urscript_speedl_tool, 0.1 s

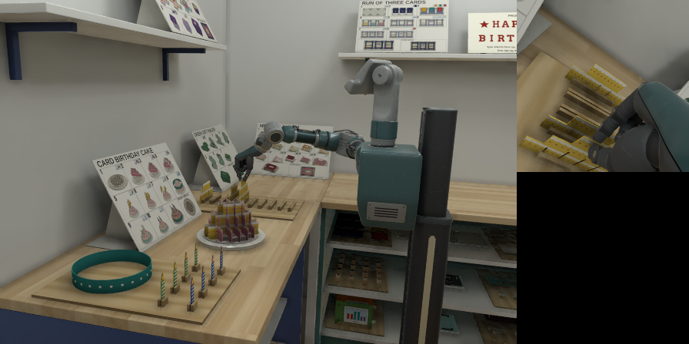R -53 386 1741, -7 100 1, -94 -7 34, 0, tips 15 40 125, 16 54 126, 6 44 74, -10 40 66, -21 39 60. Base. Camera 504, 0 20 98, 100 -2 0

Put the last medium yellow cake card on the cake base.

speedl(in_tool([0.000, 0.000, 0.000, 0.00, 0.00, 0.00]), a=5)
rq_move(255)
set_thumb([-0.001, 0.021, -0.012])
set_index([0.003, -0.020, -0.003])
set_middle([0.003, 0.000, -0.022])
set_ring([0.000, 0.001, -0.015])
set_little([-0.002, 0.000, -0.015])
set_base([0.000, 0.000, 0.00])
